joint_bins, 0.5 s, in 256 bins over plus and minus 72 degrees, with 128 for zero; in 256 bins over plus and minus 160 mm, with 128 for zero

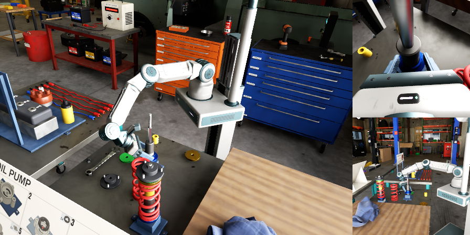R joints -11 80 45 53 -12 95 -133, 489 343 103, -76 9 -64, 10 99 1, 65. Torso joints 516. Base. Camera 773 1217 868, -36 -77 -52, -92 38 7

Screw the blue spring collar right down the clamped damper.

124 130 127 122 124 135 123 150 128 128 128 128
